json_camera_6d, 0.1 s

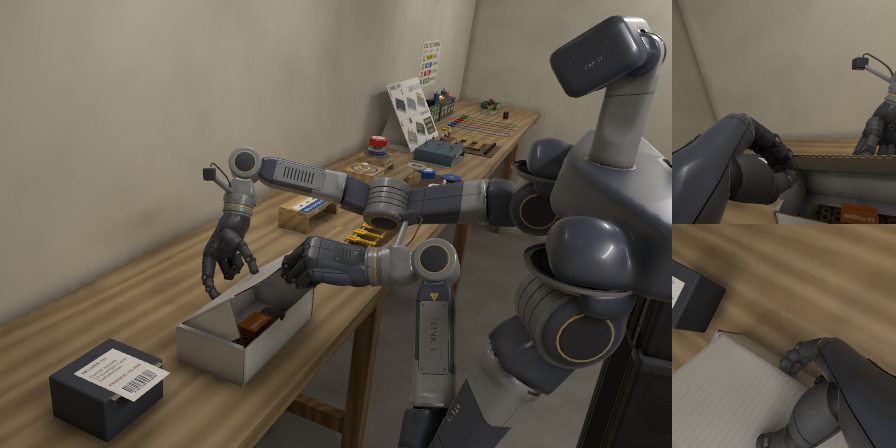R -193 109 1095, 41 80 -43, -78 55 28, 79, tips 15 0 124, 24 94 125, 7 95 125, -10 41 66, -21 40 59. L -67 84 945, -64 45 62, 76 51 40, 0, tips 15 -43 124, 23 -53 125, 7 -51 125, -10 -41 60, -21 -40 54. Base. Camera 1495, 9 -92 -38
{"right": {"position": [-0.193, 0.109, 1.095], "rotation": [-0.466, -0.223, -0.856, -0.784, 0.553, 0.283], "gripper": 0.079, "thumb": [0.015, 0.000, 0.124], "index": [0.024, 0.094, 0.125], "middle": [0.007, 0.095, 0.125], "ring": [-0.010, 0.041, 0.066], "little": [-0.021, 0.040, 0.059]}, "left": {"position": [-0.067, 0.084, 0.945], "rotation": [0.136, -0.729, 0.671, 0.756, 0.514, 0.405], "gripper": 0.000, "thumb": [0.015, -0.043, 0.124], "index": [0.023, -0.053, 0.125], "middle": [0.007, -0.051, 0.125], "ring": [-0.010, -0.041, 0.060], "little": [-0.021, -0.040, 0.054]}, "base": [0.000, 0.000, 0.000]}

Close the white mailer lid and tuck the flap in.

{"right": {"position": [-0.193, 0.110, 1.096], "rotation": [-0.465, -0.223, -0.857, -0.787, 0.548, 0.285], "gripper": 0.065, "thumb": [0.012, 0.004, 0.125], "index": [0.024, 0.094, 0.125], "middle": [0.006, 0.094, 0.125], "ring": [-0.010, 0.041, 0.066], "little": [-0.021, 0.040, 0.058]}, "left": {"position": [-0.058, 0.068, 0.953], "rotation": [0.220, -0.621, 0.752, 0.753, 0.598, 0.274], "gripper": 0.000, "thumb": [0.015, -0.045, 0.123], "index": [0.023, -0.051, 0.124], "middle": [0.006, -0.049, 0.125], "ring": [-0.010, -0.041, 0.060], "little": [-0.021, -0.040, 0.054]}, "base": [0.000, 0.000, 0.000]}
